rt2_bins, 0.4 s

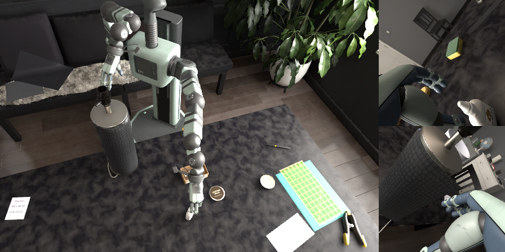R 435 44 400, 0 0 -100, 100 0 0, 81, tips 13 -10 103, 18 89 104, 3 90 105, -11 90 102. L 682 542 134, 15 5 -99, -84 -52 -16, 50, tips 13 -8 105, 20 -70 106, 5 -71 105, -9 -34 55. Camera 1054 625 1200, -56 -20 -81, -42 90 7

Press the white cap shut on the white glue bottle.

0 128 128 128 128 128 128 0 128 128 128 128 128 128 128 128 128 128 128 128 119 130 137 98 99 165 97 128 128 128 128 128 128 128 128 128 128 128 128
